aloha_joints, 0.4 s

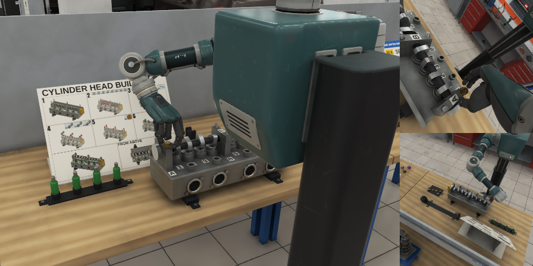R joints 80 5 -98 72 -73 106 43, 446 50 176, 1 1 -100, -89 -45 -1, 30, tips 15 25 124, 23 70 125, 6 69 125, -10 40 66, -22 40 59. Torso joints 848. Base. Camera -426 442 640, 79 -45 -42, -48 -88 3
[1.400, 0.086, -1.706, 1.264, -1.266, 1.852, 0.748, 0.31, 0.015, 0.025, 0.124, 0.023, 0.070, 0.125, 0.006, 0.069, 0.125, -0.010, 0.040, 0.066, -0.022, 0.040, 0.059, 0.848, 0.000, 0.000, 0.000]

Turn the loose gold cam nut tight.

[1.560, -0.013, -1.944, 1.474, -1.490, 1.831, 0.087, 0.31, 0.015, 0.025, 0.124, 0.023, 0.070, 0.125, 0.006, 0.069, 0.125, -0.010, 0.040, 0.066, -0.021, 0.039, 0.060, 0.849, 0.000, 0.000, 0.000]
